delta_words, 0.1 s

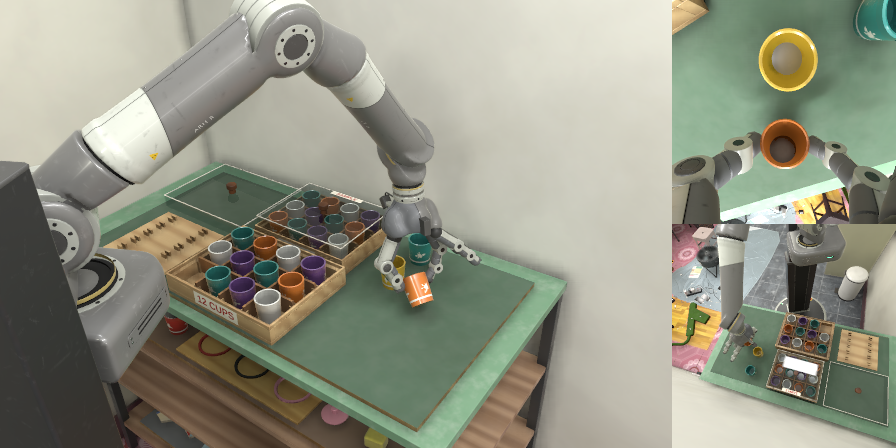R 123 750 1005, 6 99 -12, 91 -1 41, 46, tips 0 -35 176, 30 126 156, 0 34 178, -30 127 155. Base. Camera 835, -2 52 85, 100 5 0

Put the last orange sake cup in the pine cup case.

R left 2 up 1 near 4 tipaway 9 tipleft 4 close 15t500507498i500500500m500489497r500500500 B500500500
